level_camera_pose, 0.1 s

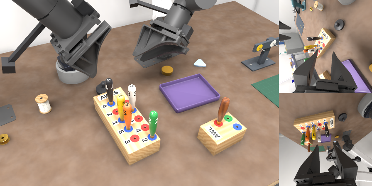R -108 318 415, 50 82 29, -50 0 87, 45. L 3 375 543, -48 69 -55, 40 73 56, 45. Camera 504, 0 69 73, 100 0 0
R473580354550582529450500587045 L501594386452569445540573556045

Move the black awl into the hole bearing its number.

done
